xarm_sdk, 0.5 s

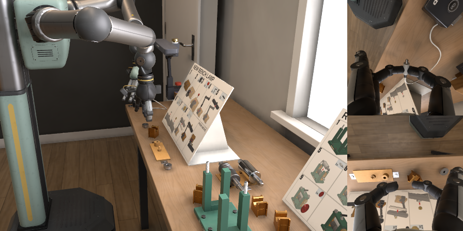R 414 -333 91, 0 1 -100, -5 100 1, 26, tips 0 -23 129, 23 98 133, 0 21 131, -23 102 129. L 440 -28 89, 3 -16 -99, 88 48 -5, 4, tips 0 14 128, 23 -88 141, 0 -9 130, -23 -84 143. Base. Camera 233 -1549 557, 22 91 -35, 97 -23 0
right.set_servo_cartesian([414.0, -332.7, 91.2, 179.6, 0.0, -177.2])
right.set_gripper_position(178)
right.move_thumb(0.0, -23.1, 128.9)
right.move_index(23.0, 98.2, 133.1)
right.move_middle(0.0, 21.1, 130.5)
right.move_ring(-23.0, 102.4, 129.0)
left.set_servo_cartesian([439.7, -27.6, 88.5, -177.1, 8.6, 119.1])
left.set_gripper_position(30)
left.move_thumb(0.0, 13.6, 128.4)
left.move_index(23.0, -87.7, 140.9)
left.move_middle(0.0, -8.6, 129.9)
left.move_ring(-23.0, -83.8, 143.2)
base.move(0.0, 0.0, 0.0)

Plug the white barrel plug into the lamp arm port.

right.set_servo_cartesian([416.0, -291.8, 98.7, 180.8, 2.4, -157.7])
right.set_gripper_position(181)
right.move_thumb(0.0, -22.9, 128.9)
right.move_index(23.0, 102.3, 129.1)
right.move_middle(0.0, 21.1, 130.6)
right.move_ring(-23.0, 102.5, 128.9)
left.set_servo_cartesian([453.5, 4.7, 108.8, -189.0, 23.2, 73.9])
left.set_gripper_position(0)
left.move_thumb(0.0, 1.3, 120.5)
left.move_index(23.0, -89.1, 140.3)
left.move_middle(0.0, 10.2, 117.2)
left.move_ring(-23.0, -89.2, 140.0)
base.move(0.0, -0.1, 0.0)
